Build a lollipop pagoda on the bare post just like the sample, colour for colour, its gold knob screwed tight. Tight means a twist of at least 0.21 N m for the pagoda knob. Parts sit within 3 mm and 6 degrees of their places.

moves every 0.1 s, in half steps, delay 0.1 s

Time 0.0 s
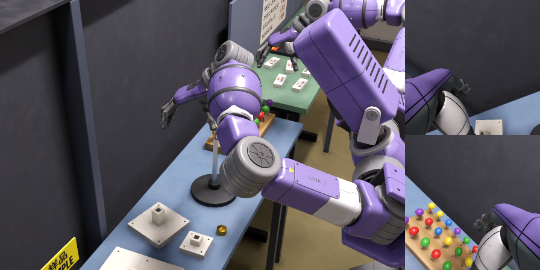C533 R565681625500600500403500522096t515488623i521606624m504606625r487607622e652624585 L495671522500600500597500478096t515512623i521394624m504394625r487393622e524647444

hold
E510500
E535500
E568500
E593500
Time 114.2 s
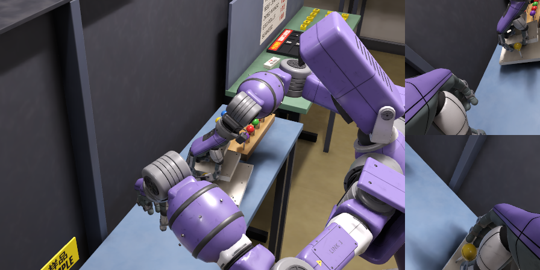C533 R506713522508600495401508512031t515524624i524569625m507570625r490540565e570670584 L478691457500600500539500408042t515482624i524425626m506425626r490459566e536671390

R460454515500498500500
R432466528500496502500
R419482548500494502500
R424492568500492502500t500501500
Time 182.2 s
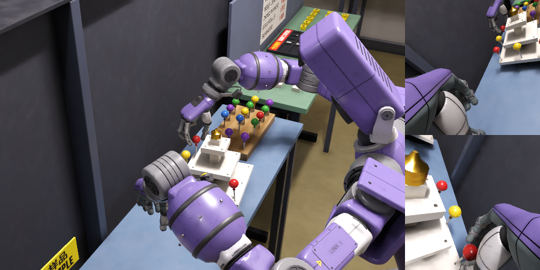C533 R499714568503600498408502461031t515524624i524570626m507569625r490541563e589677602 L478691457500600500539500408042t515482624i524425626m506425626r490459566e536671390

R500478502
R502458510r500500501
R508456537500504500500i500499499
R516470568500508500500e527484516
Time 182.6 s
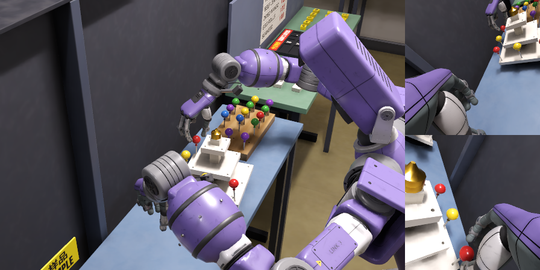C533 R499708569503600498408502461032t515524624i524570626m507570625r490541566e589674602 L478691457500600500539500408042t515482624i524425626m506425626r490459566e536671390

R526484591500510502500e542492523
R533492600500510502500e551498526
R543500600500512500500t500505499i499499500m500498499r500500499
R549510595502514500500t500502500i500499500m500498500r500499500
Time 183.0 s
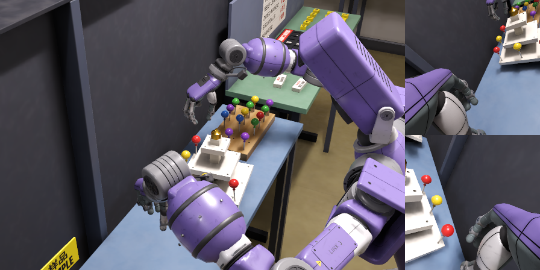C533 R505705588501600498405501468031t515524624i524569625m507570625r490541566e599674607 L478691457500600500539500408042t515482624i524425626m506425626r490459566e536672390

R550510593502514502500t500503500i500499500m500498500
R552512593502514502500t500502500i500499500r500500498
R552510593502514500500t500499500m499500500r500500501e555500515
R553508595500516500500m500501500r500500501
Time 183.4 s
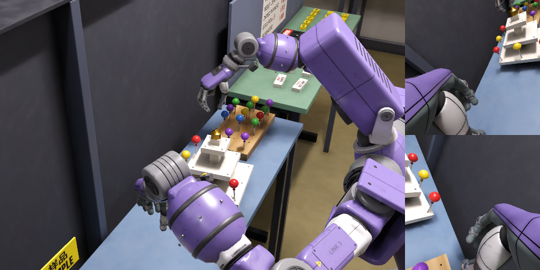C533 R516707607501600499403500478026t515527624i524568625m507568625r490540565e611675611 L478691457500600500539500408042t515482624i524425626m506425626r490459566e536672390

R551506595500516500500
R548512593502514500500i500501500
R549514595502512500500
R548518593500512502500
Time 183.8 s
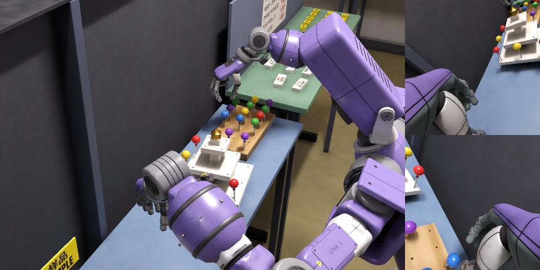C533 R526709627500600500401500488028t515525624i524568625m507569625r490540566e619677613 L478691457500600500539500408042t515482624i524425626m506425626r490459566e536672390

R539528576500510502500
R530532560502506500500
R516524532
R506510511502502500500
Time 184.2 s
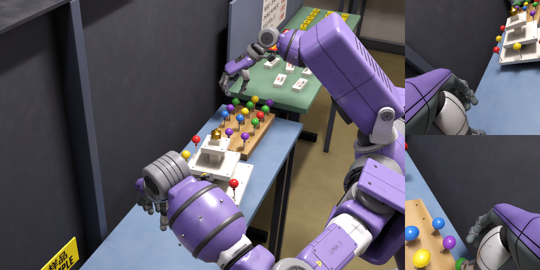C533 R534714642500600500400500494029t515525624i524569625m507569625r490540566e622679613 L478691458500600500539500408042t515482624i524425626m506425626r490459566e536672390

hold
hold
R500510498e504498499
R502520498e504500501
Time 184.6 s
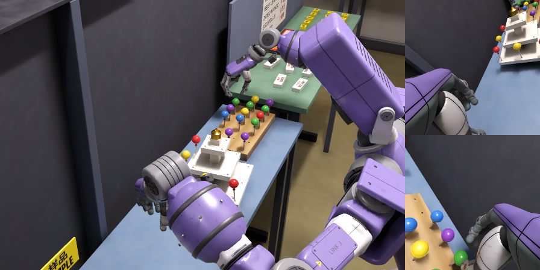C533 R534715643500600500400500494029t515525624i524569625m507569625r490540566e623679613 L478691457500600500539500408042t515482624i524425626m506425626r490459566e536671390

R502528498e506504501
R500530498
R500524500
R500516500t500502500i500499500m500497500
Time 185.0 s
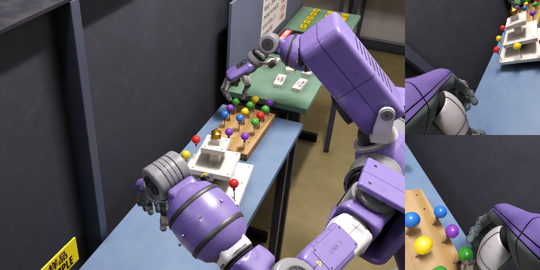C533 R534721642500600500400500494029t515525624i524569625m507569625r490540566e624680613 L478691457500600500539500408042t515482624i524425626m506425626r490459566e536671390

R500510500t500504500i500496500m500495500
hold
R500502500t500504500i500496500m500495500
Rt500499500i500496500m499500500
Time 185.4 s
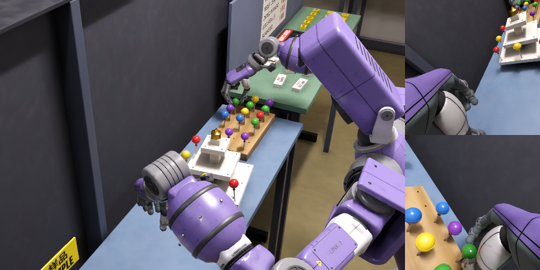C533 R534723642500600500400500494022t515528624i524565625m507565625r490540566e624681613 L478691457500600500539500408042t515482624i524425626m506425626r490459566e536671390

Ri500496500
Rt500503499i500501500m500498499
Rt501510498i500500499m500495498r500501498
Rt501507499i500501500m500496499r500500497
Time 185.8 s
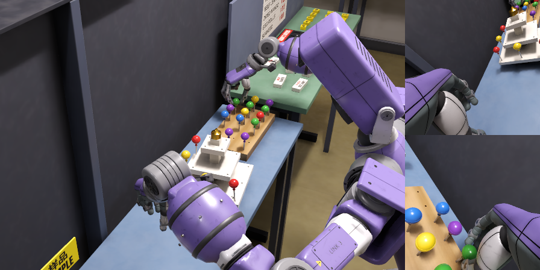C533 R534723642500600500400500494022t515527624i524564625m506564625r490540566e624681613 L478691457500600500539500408042t515482624i524425626m506425626r490459566e536671390

Rt500504499i499499499m500498499
Rt500504499i499497499m500497499r500500497
R500496500t500505499m500496499r500500497
R500472500
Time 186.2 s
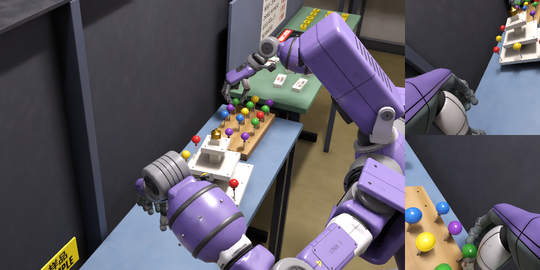C533 R534723642500600500400500494021t515529624i523565625m506564625r490540562e624681613 L478691457500600500539500408042t515482624i524425626m506425626r490459566e536671390

R498440498498502500500i500498500r500501497
R494410491498508500500t500506499
R490398477500514500500
R482406452502518500500r500501499
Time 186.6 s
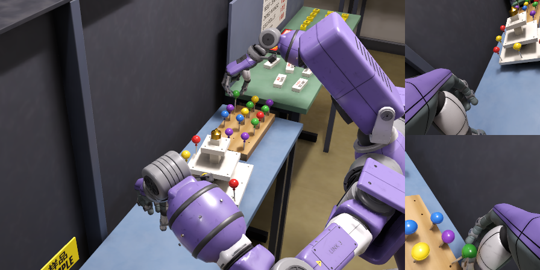C533 R534709641499600500400499498021t515529624i524565625m506563625r490541559e623676613 L478691457500600500539500408042t515482624i524425626m506425626r490459566e536671390

R469420428500522498500r500501499e491464497
R460444409500524498500t500507498i500497499r500501498e485468496
R457464402500524500500t500508498m500496498
R454476396500526500500r500501498
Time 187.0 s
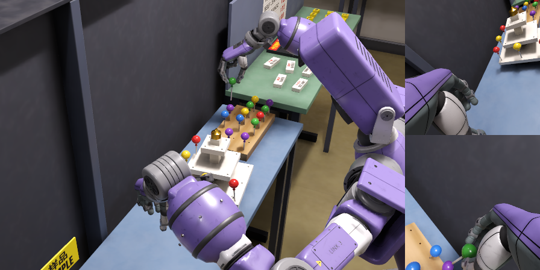C533 R527694626500600500401500514020t515529624i524564625m506563625r490542558e620670613 L478691457500600500539500408042t515482624i524425626m506425626r490459566e536671390

R452476395498528500500t501509498i499496499m500495498
R452474395498528500500e440474484
R452472399500528500500e437468478
R450470397500530500500e428460470
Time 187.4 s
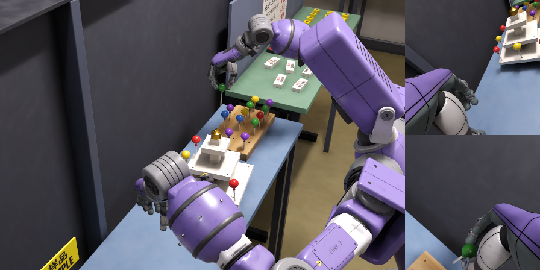C533 R517689604500600500406500533020t515529624i524564625m506563625r490543556e608665609 L478691457500600500539500408042t515482624i524425626m506425626r490459566e536672390

R450470395500530500500
R450472395500530500500
R450478399500528500500
R448484399498528500500e414466434
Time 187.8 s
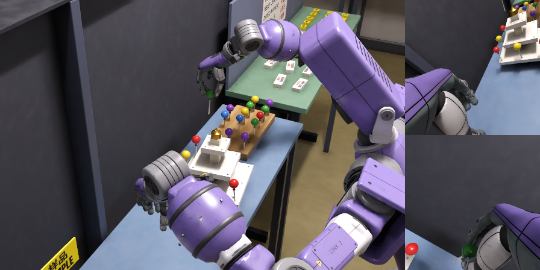C533 R507683582500600500415500553020t515529624i524564625m506563625r490543556e591657600 L478691457500600500539500408042t515482624i524425626m506425626r490459566e536671390

R450490395500528500500e414468423
R450502395500526500500e419476418
R451514393500524500500e422484412
R452526395500522500500
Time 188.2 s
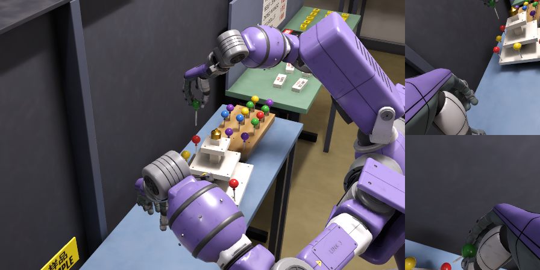C533 R496682561500600500427501568020t515529624i524564625m506563625r490543556e574652583 L478691457500600500539500408042t515482624i524425626m506425626r490459566e536671390

R457534402500520502500
R464540417500516502500
R473540438500512500500
R486528468500506500500
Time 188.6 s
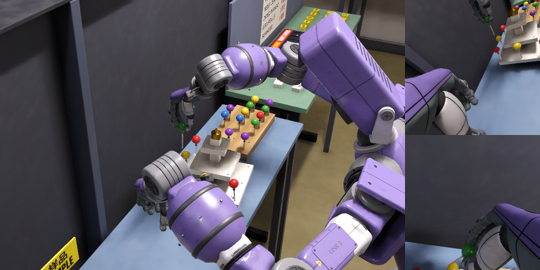C533 R488689542500600500437500577020t515529624i524564625m506563625r490543556e562655567 L478691457500600500539500408042t515482624i524425626m506425626r490459566e536671390

hold
hold
hold
R505492495
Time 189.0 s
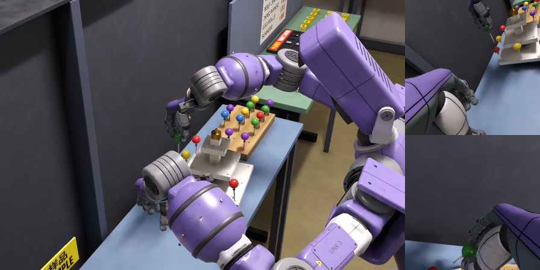C533 R487692539500600500438500578020t515529624i524564625m506563625r490543556e562655566 L478690458500600500539500408042t515482624i524425626m506425626r490459566e536671390

R513488492
R522492488
R528500485
R532502482e508490509
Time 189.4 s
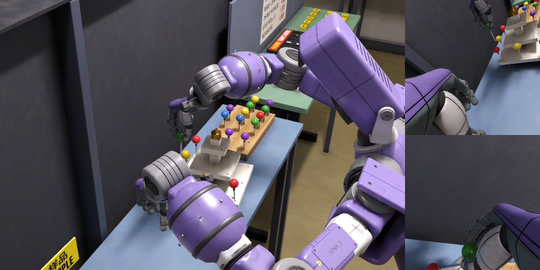C533 R490690537500600500438500578020t515529624i524564625m506563625r490543556e563654567 L478691457500600500539500408042t515482624i524425626m506425626r490459566e536671390

R530502483e511478506
R524508486e509482505
R517516491e505490503
R511518494
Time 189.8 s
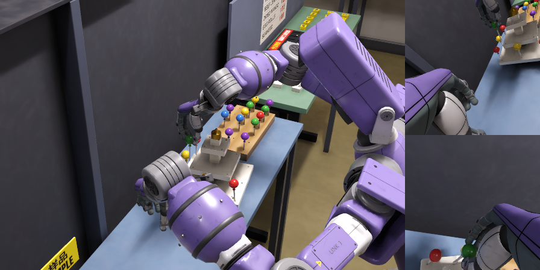C533 R496692534500600500438500578020t515529624i524564625m506563625r490543556e565651569 L478690457500600500539500408042t515482624i524425626m506425626r490459566e536671390

R507510495
R504508497
R500508500
R500510500
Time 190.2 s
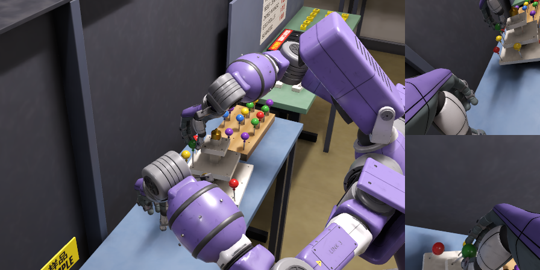C533 R497694533500600500438500578020t515529624i524564625m506563625r490543556e565652569 L478691457500600500539500408042t515482624i524425626m506425626r490459566e536671390

R500508500
R500504500
hold
hold
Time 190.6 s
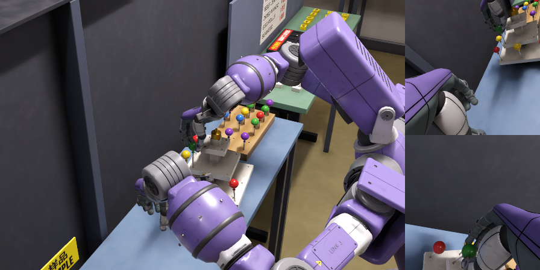C533 R497695533500600500438500578020t515529624i524564625m506563625r490543556e564653569 L478691457500600500539500408042t515482624i524425626m506425626r490459566e536671390

R499506506496502501500
R500510512494502503500
R500508510494500503500
R501504504
hold
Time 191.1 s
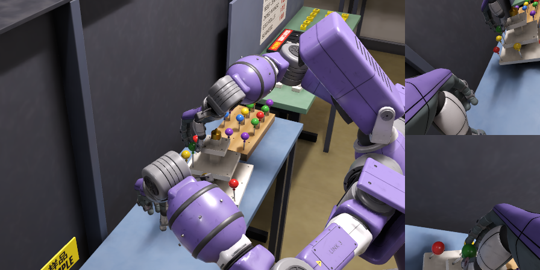C533 R497697535498600496438502579020t515529624i524564625m506563625r490543556e565654572 L478691458500600500539500408042t515482624i524425626m506425626r490459566e536671390

hold
R498504500t500508498m500496499
R498508500t500507498i500497499
R500508500t500506499i500498500m500497499r500500501
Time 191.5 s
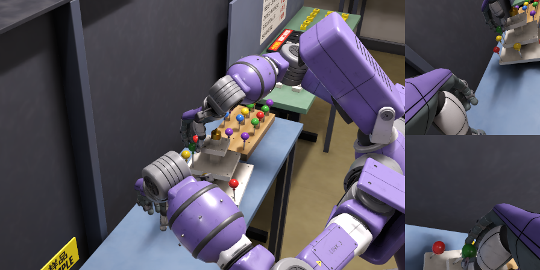C533 R497697535499600496438502579020t515529624i524564625m506563625r490543556e565654572 L478691457500600500539500408042t515482624i524425626m506425626r490459566e536671390

Rt500505499r500499501
Rr500499502
Rt500505499r500499502
hold
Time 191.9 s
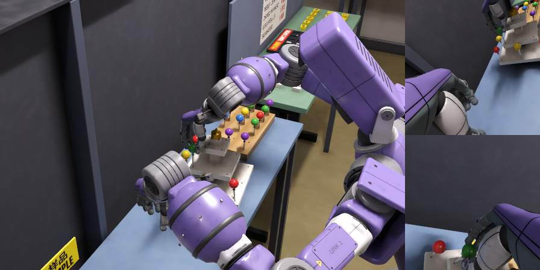C533 R497698535498600496438502579020t515529624i524564625m506563625r490542558e565655572 L478691457500600500539500408042t515482624i524425626m506425626r490459566e536671390

hold
Rt500502500i500499500m500499500
Rt500501500i500501500m500500501r500500499
Rt500499500m500501500
Rt500499500i500502500m500502500
Rt500498500i500502500m500503499
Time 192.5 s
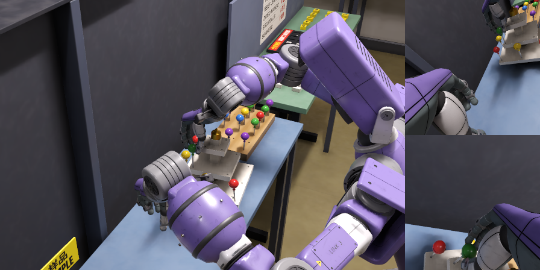C533 R497698535499600496438502579023t515527625i524566625m506564626r490542558e565655572 L478691457500600500539500408042t515482624i524425626m506425626r490459566e536671390

Rt500497500i500503500m500503500
Rt500496500i500503500m500505500r500499503
Rr500499505
Rt500499500m500502500r500499506
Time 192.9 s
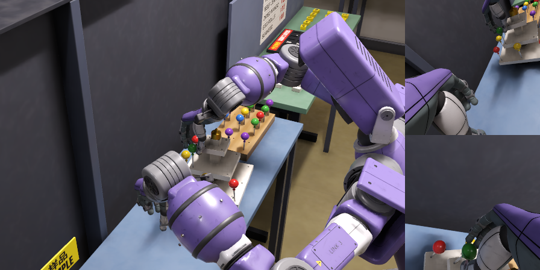C533 R497698535499600496438502579031t515524625i524569626m506569626r490541560e565655572 L478691457500600500539500408042t515482624i524425626m506425626r490459566e536671390

Rr500499505
R498488502
R499466508r500500502
R501456530500496500500
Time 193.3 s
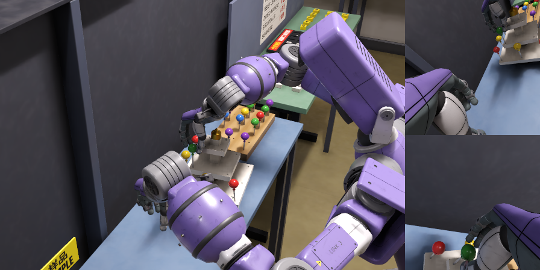C533 R497695536498600496438502579031t515524625i524569626m506570626r490540565e566653572 L478691457500600500539500408042t515482624i524425626m506425626r490459566e536671390

R505466564500490500500
R508480594500486500500e546498565
R512490606502484500500e555502572
R520494606502482500500t500501500i499499500m500499500e561508573
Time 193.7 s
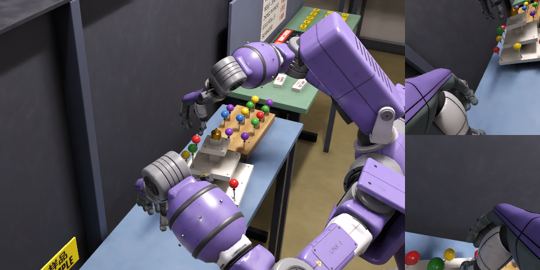C533 R498690552499600497431501573031t515524625i524569626m506570626r490541566e574652584 L478691458500600500539500408042t515482624i524425626m506425626r490459566e536671390

R526498607500480500500e567514574
R537504607500480500500e575518572
R544506602500478500500
R551510599502478500500
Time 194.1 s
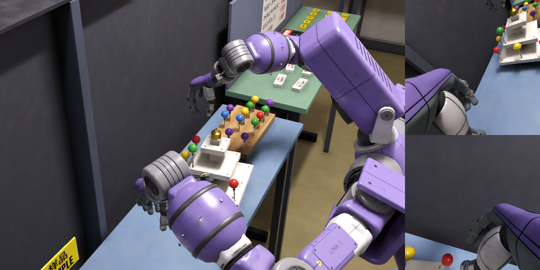C533 R505690574499600497421501562029t515525625i523568626m506569626r490541566e589656599 L478691457500600500539500408042t515482624i524425626m506425626r490459566e536671390

R555512594502478500500
R556514592500476500500
R558514590500476500500e592526539
R562514593500476500500e595524533
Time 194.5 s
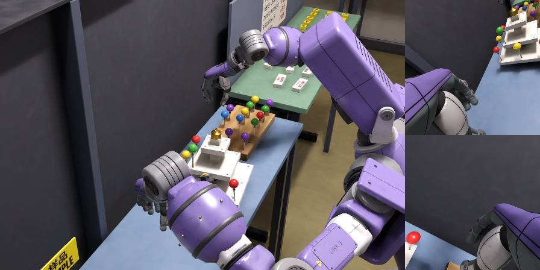C533 R517693594500600498412501548029t515525625i523568625m506569626r490541566e608663609 L478691457500600500539500408042t515482624i524425626m506425626r490459566e536672390

R562514591502476500500e587522524
R560514589502476500500
R560516589500476500500
R560514591500478500500
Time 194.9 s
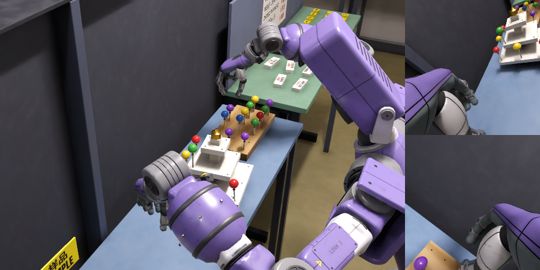C533 R530696612500600498405500532029t515525625i523568625m506569626r490541566e625668613 L478691457500600500539500408042t515482624i524425626m506425626r490459566e536671390

R560516591502478500500
R558520592502478500500
R558526592500478500500
R555534586500480500500
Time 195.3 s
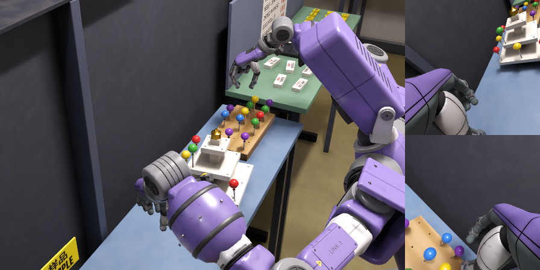C533 R542700631500600499401500516029t515525625i523568625m506569626r490541566e636672613 L478691457500600500539500408042t515482624i524425626m506425626r490459566e536671390

R553546584502482500500
R542556568502486500500
R528564546502488500500e512510500
R516554524502492500500
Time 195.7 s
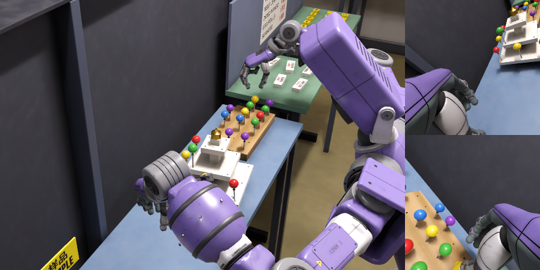C533 R551711646500600499400500505029t515525625i523568625m506569626r490541566e639676613 L478691458500600500539500408042t515482624i524425626m506425626r490459566e536671390

R506526509
R502508502
hold
hold
R500510498
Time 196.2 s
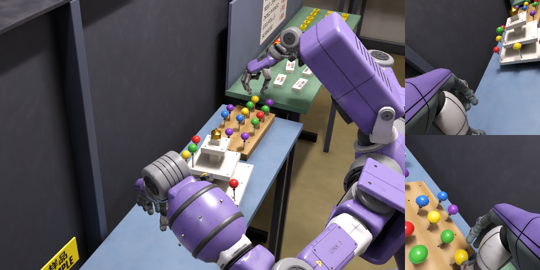C533 R552715647500600500400500504029t515525625i523568625m506569626r490541566e640676613 L478691457500600500539500408042t515482624i524425626m506425626r490459566e536671390

R500522498500500498500
R500530500
R500530500
R500524500
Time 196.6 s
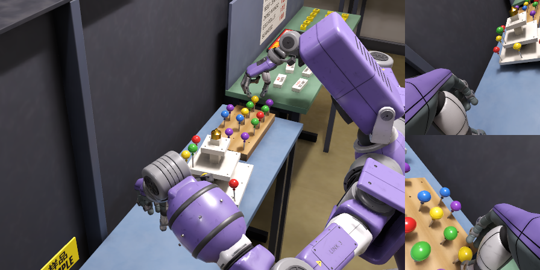C533 R552720647501600500400501504029t515525625i523568625m506569626r490541566e640677613 L478691457500600500539500408042t515482624i524425626m506425626r490459566e536671390

R500518500t500504500i500497500m500497500
R500510500t500506500i500495500m500494500
Ri500495500
Rt500505500i500494500m500494500
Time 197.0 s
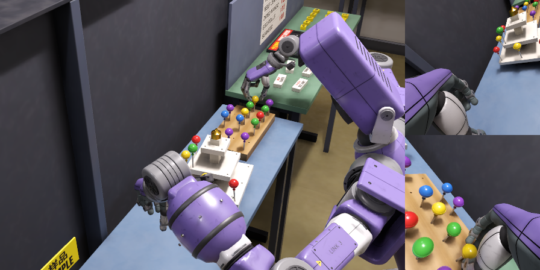C533 R552723647501600500400501504022t515528625i523565626m506565626r490541566e640678613 L478691457500600500539500408042t515482624i524425626m506425626r490459566e536671390

Rt500503499i500499499m500499499
Rt501508498i500498499m500497499r500500499
Rt501511497i500497499m500497498r500500497
Ri499496499m500496498
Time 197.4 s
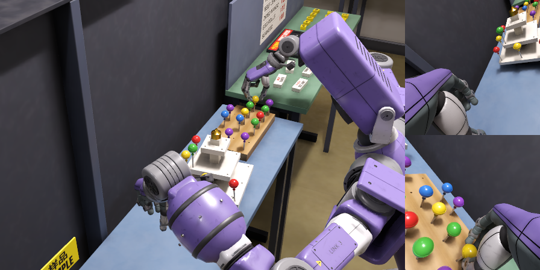C533 R552723647501600500400501504020t515530625i524564625m506564626r490541565e640678613 L478691457500600500539500408042t515482624i524425626m506425626r490459566e536671390

Ri499494499m500494498r500500497
Rr500500497
hold
R500496500r500500497
